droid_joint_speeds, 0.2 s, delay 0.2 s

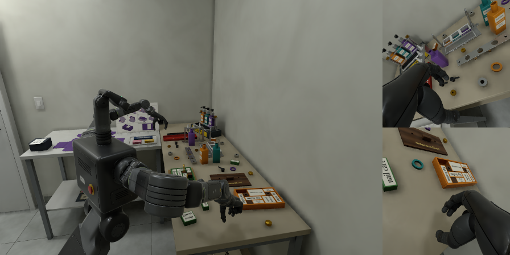R joints 44 120 -64 129 80 -26 25, 307 -462 68, 0 0 -100, 100 0 0, 38, tips 15 20 124, 23 74 125, 7 73 125, -10 40 66, -22 39 60. L joints 108 57 -92 73 100 -65 -10, 596 367 202, 0 0 -100, -91 42 0, 68, tips 15 -5 124, 24 -88 126, 6 -88 126, -10 -41 66, -21 -39 60. Torso joints 268. Base. Camera -330 -857 719, 68 66 -32, 69 -72 0

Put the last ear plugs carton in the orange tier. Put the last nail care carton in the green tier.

[0.00, -0.01, 0.02, 0.01, -0.03, -0.03, 0.04, 0.60, 0.000, 0.000, 0.000, 0.000, 0.000, 0.000, 0.000, 0.000, 0.000, 0.000, 0.000, 0.000, 0.000, 0.000, 0.000, -0.01, 0.00, 0.00, -0.03, 0.02, 0.00, -0.03, 0.29, 0.000, 0.000, 0.000, 0.000, 0.000, 0.000, 0.000, 0.000, 0.000, 0.000, 0.000, 0.000, 0.000, 0.000, 0.000, 0.000, 0.055, 0.071, -0.13]
